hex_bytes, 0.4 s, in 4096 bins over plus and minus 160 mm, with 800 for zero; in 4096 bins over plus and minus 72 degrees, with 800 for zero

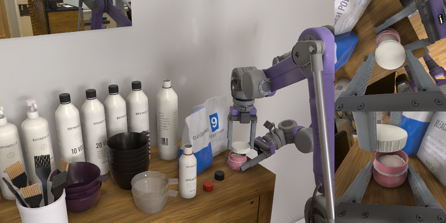R 233 634 1062, -87 29 -41, -43 0 91, 67. L 239 560 1050, 0 100 0, 100 0 1, 63. Camera 649, -1 38 92, 100 2 0

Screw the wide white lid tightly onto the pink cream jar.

7FD7EC7F680080080056685A7F18D88008008005CC
